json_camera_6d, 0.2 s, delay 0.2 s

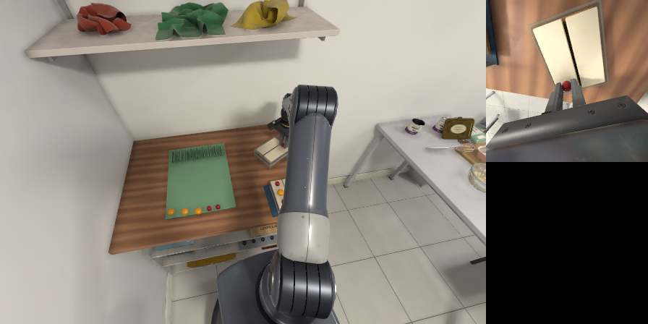R 190 -83 947, 0 64 77, -64 -59 48, 18. Base. Head -16 50. Camera 741, 0 -64 -77
{"arm": {"position": [0.190, -0.083, 0.947], "rotation": [-0.764, 0.496, -0.413, -0.645, -0.591, 0.485], "gripper": 0.018}, "base": [0.000, 0.000, 0.000], "head": [-0.271, 0.871]}

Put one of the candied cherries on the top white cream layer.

{"arm": {"position": [0.190, -0.079, 0.952], "rotation": [-0.764, 0.495, -0.413, -0.645, -0.591, 0.485], "gripper": 0.017}, "base": [0.000, 0.000, 0.000], "head": [-0.270, 0.871]}
